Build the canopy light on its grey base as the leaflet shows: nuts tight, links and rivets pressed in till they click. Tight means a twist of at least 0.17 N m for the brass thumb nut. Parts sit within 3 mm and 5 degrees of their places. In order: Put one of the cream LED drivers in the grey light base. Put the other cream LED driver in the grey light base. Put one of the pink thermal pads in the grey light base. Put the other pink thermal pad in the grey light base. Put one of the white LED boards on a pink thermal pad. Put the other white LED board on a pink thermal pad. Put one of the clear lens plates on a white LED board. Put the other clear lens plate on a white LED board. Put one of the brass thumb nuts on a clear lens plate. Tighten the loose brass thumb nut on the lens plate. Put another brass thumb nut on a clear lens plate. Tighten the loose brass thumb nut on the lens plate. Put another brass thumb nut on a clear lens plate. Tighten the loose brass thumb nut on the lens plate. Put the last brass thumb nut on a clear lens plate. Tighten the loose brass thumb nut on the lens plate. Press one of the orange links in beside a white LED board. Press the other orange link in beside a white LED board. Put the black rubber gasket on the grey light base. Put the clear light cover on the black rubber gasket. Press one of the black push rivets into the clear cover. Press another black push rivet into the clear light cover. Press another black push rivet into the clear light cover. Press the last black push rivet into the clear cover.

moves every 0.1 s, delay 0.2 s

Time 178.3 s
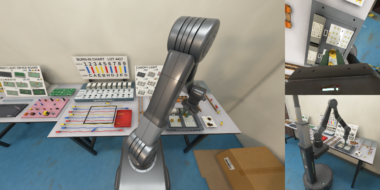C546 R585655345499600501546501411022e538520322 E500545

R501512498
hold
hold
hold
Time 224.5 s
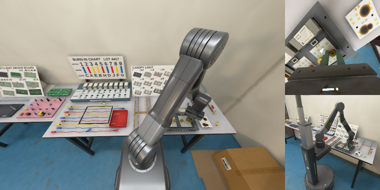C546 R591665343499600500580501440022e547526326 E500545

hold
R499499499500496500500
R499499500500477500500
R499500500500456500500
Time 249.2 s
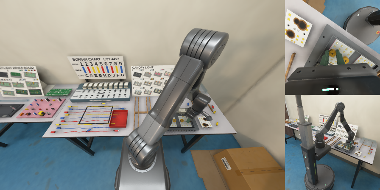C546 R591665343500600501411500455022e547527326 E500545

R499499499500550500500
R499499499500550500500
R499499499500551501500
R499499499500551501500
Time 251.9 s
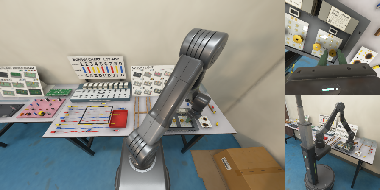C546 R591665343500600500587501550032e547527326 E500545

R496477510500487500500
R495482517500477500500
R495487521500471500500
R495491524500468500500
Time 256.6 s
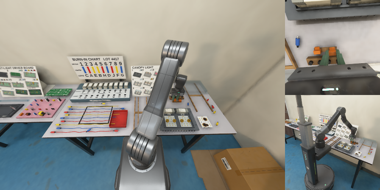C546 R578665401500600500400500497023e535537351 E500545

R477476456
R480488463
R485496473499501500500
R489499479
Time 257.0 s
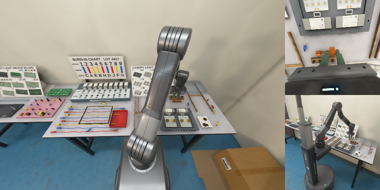C546 R570651385501600501400501498023e527524337 E500545

R489500479
R484502471
R479506461500501500500
R479513460
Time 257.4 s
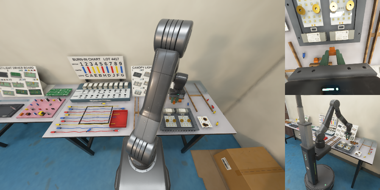C546 R565651375501600500400501499023e524520331 E500545

R483520467500501500500
R489523480
R495522491
R499513498
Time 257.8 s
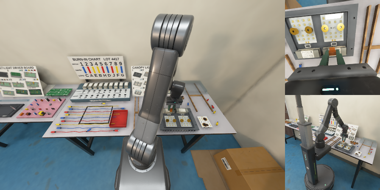C546 R557658360501600500400501500023e523519330 E500545

R500504499
hold
hold
R499503500
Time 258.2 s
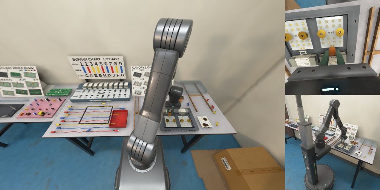C546 R556663359501600500400501500023e525521333 E500545

R499506500
hold
R500501499
hold
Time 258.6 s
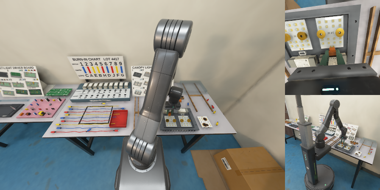C546 R556665359501600500400501500023e525522334 E500545

R499500499
R499500499
R499503499
R499506499
R499508499
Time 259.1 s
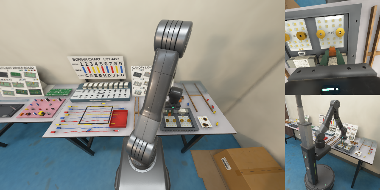C546 R556666359501600500400501500023e526522335 E500545

R499509499
hold
R499510499
hold
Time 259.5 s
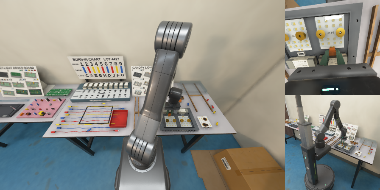C546 R557666359501600500400501500023e526523336 E500545

hold
R499504499
R499499499
R499498499
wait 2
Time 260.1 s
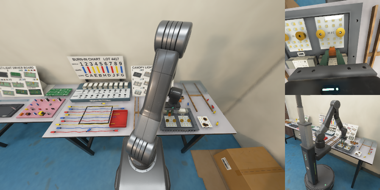C546 R556666359500600500400500500023e526523335 E500545

hold
R499499499500500500511
hold
hold
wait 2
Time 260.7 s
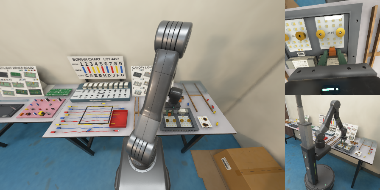C546 R556666359500600499400500500034e526523335 E500545

hold
R500489500
R503478503
R513474515
R524475529
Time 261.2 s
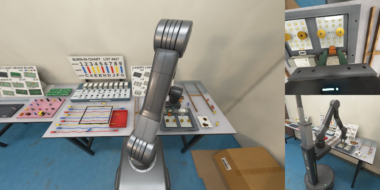C546 R558659360500600500400500500034e524520332 E500545

R531482537500499500500
R531490538
R524496530
R516499520
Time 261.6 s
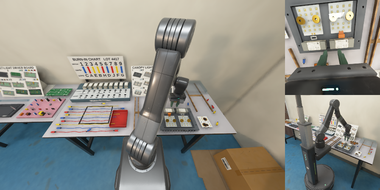C546 R569653374500600500400500499034e528522333 E500545

R512499514
R512500514
R519501523501499500500
R526503532
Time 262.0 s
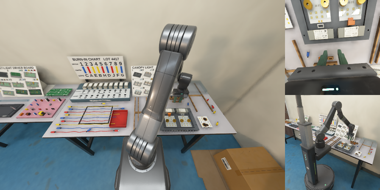C546 R576653383500600500400500499034e532526338 E500545

R530506536500499500500
R529510534
R520515524
R509516512
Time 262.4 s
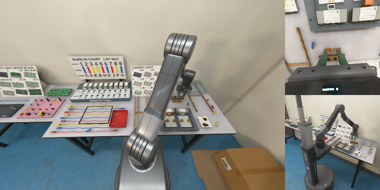C546 R589656398500600499400500497034e539536348 E500545

R502509503
R500502500
hold
hold
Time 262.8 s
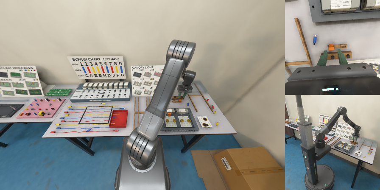C546 R591660401500600500400500497034e542541352 E500545

hold
hold
hold
R499498499
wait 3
R500508500
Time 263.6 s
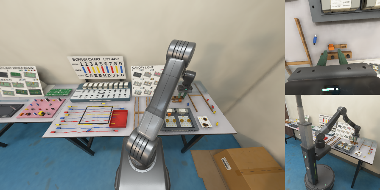C546 R591660401500600500400500497034e542541352 E500545

R502517501
R502521502
R501520502
R500517500
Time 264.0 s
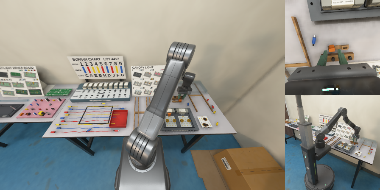C546 R592667402500600500400500497034e544544355 E500545

R500513499
R499507499
R499501499
hold
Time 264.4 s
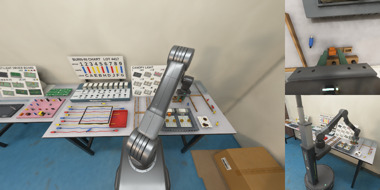C546 R593673402500600500400500497034e546548357 E500545

R499499499500500500479
R499499499
hold
hold
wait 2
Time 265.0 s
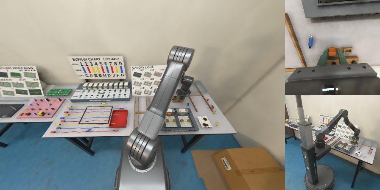C546 R593673402500600500400500497023e546548357 E500545

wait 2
R499487499
R499474497
R497461489
R495455479
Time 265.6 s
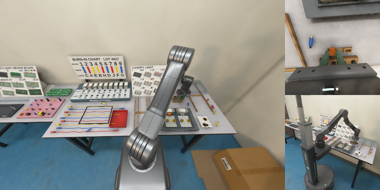C546 R592669402500600500400500497023e544545355 E500545

R493462465500501500500
R491475456
R491487461
R494495472
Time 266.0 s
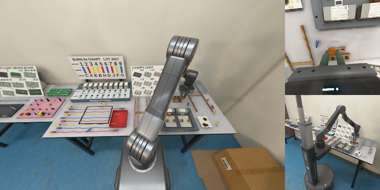C546 R590653390500600500400500498023e539531341 E500545

R495499479
R495500479500501500500
R493502469
R491505460
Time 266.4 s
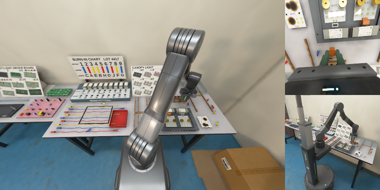C546 R588651378500600500400500498023e537527335 E500545

R491512459
R493519466499501500500
R496523479
R498521492
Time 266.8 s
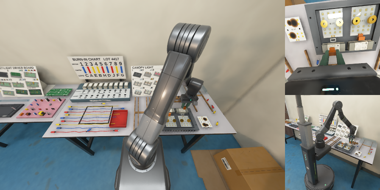C546 R585655362500600500400500499023e538524330 E500545

R498512498
hold
hold
hold
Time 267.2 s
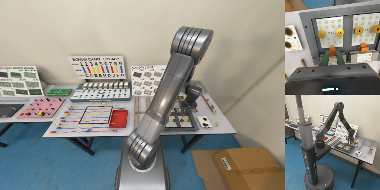C546 R584663358500600499400500500023e541526332 E500545

R500504500
R500507500
R499505500
hold
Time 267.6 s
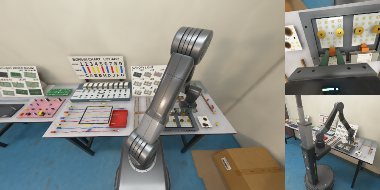C546 R584664359500600499400500500023e542527333 E500545

R499500499
hold
hold
R499503499
R499506499
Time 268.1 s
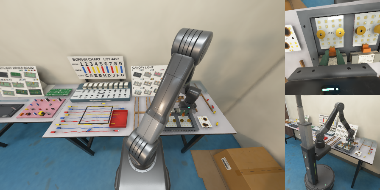C546 R584665359500600500400500500023e542528334 E500545

R499507499
R499509499
R499509499500500500500
hold
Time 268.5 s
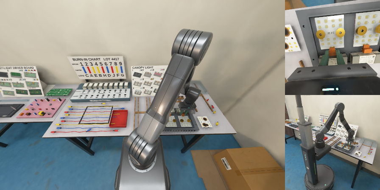C546 R585666359500600500400500500023e543528335 E500545

hold
R499504499
R499499499
R499497499
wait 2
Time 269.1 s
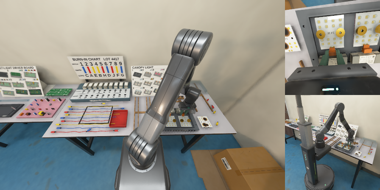C546 R584666359500600500400500500023e542528334 E500545

R499498499
R499499499500500500511
hold
hold
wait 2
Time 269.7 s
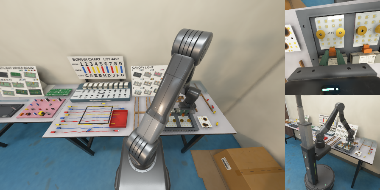C546 R584666359500600500400500500034e542528334 E500545

hold
R498488499
R494475501500499499500
R479468507500495500500
R463468514500491500497
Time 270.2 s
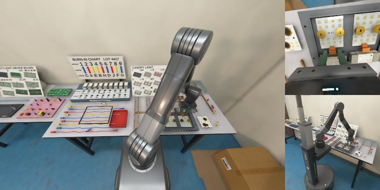C546 R583660359500600500400500500034e539525331 E500545

R452475519500488500500
R445486522500487500500
R443494523500486501500
R442498523500485501497
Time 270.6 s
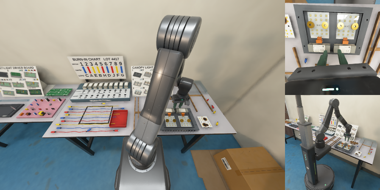C546 R564650367501600500401501483031e523518327 E500545

R442499523501486501500
R441500521501486501500
R440500518500485501500
R439500515500485500497
